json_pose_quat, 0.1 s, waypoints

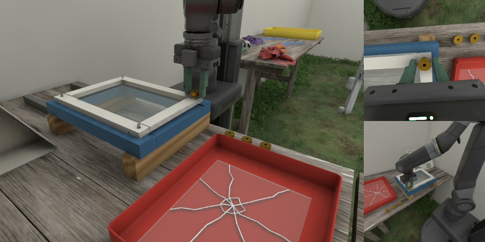R 400 187 120, 0 0 -100, -1 100 0, 34. Base. Camera 904 496 336, -73 -51 -46, -58 82 1
{"arm": {"position": [0.400, 0.187, 0.120], "rotation": [0.000, -0.003, 1.000, -0.001], "gripper": 0.034}, "base": [0.000, 0.000, 0.000]}

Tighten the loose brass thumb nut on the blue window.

{"arm": {"position": [0.401, 0.187, 0.120], "rotation": [0.000, 0.000, 1.000, 0.000], "gripper": 0.000}, "base": [0.001, -0.001, 0.001]}
